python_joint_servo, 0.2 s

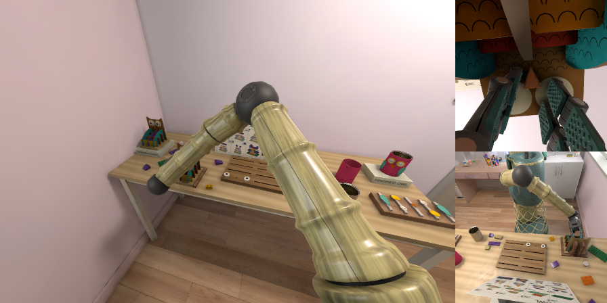R joints 116 -5 48 100 39 101 -22, 828 111 132, 92 -39 0, 36 85 38, 32. Torso joints 481. Base. Head -8 33. Camera 139 -12 571, 84 -11 -54, -14 -99 0
arm.servo_j([2.033, -0.089, 0.833, 1.745, 0.678, 1.770, -0.386])
arm.gripper.move(0.032)
torso.move(0.481)
base.move(0.000, 0.000, 0.000)
head.move(-0.137, 0.568)

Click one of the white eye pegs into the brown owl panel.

arm.servo_j([2.035, -0.092, 0.837, 1.755, 0.682, 1.780, -0.382])
